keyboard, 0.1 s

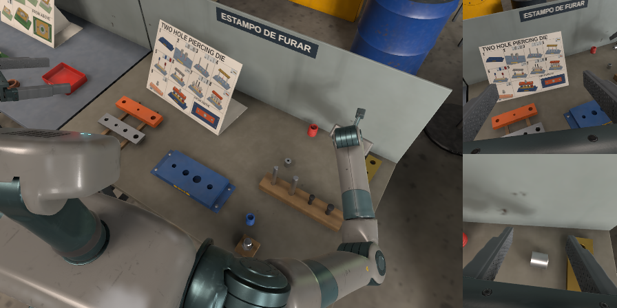R 427 954 694, 40 75 52, 79 1 -62, 80. L -469 593 650, 70 43 57, 65 -5 -76, 128. Base. Camera 1051, -1 83 56, 100 1 0

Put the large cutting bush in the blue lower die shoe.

R> d2 f5 w2 e1
